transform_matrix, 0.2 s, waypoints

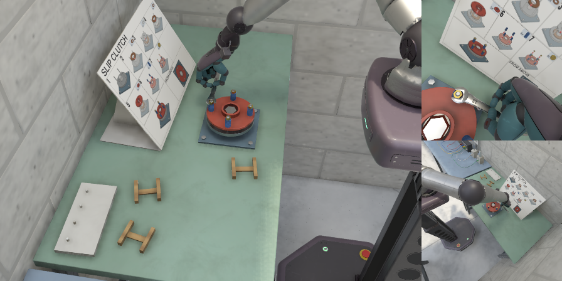R 533 -268 949, -22 7 -97, 97 -5 -22, 0, tips 18 40 103, 19 57 108, 7 45 62, -10 43 56, -22 42 51. Base. Camera 360 815 1875, 12 -68 -73, -99 -17 0
matrix: 0.063 0.974 -0.218 0.533 0.997 -0.050 0.065 -0.268 0.053 -0.222 -0.974 0.949; gripper: 0.000; thumb: 0.018 0.040 0.103; index: 0.019 0.057 0.108; middle: 0.007 0.045 0.062; ring: -0.010 0.043 0.056; little: -0.022 0.042 0.051
base: 0.000 0.000 0.000

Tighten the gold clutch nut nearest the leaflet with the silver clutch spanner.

matrix: 0.101 0.971 -0.217 0.530 0.993 -0.087 0.075 -0.268 0.054 -0.223 -0.973 0.949; thumb: 0.018 0.040 0.104; index: 0.020 0.052 0.105; middle: 0.007 0.045 0.063; ring: -0.011 0.043 0.057
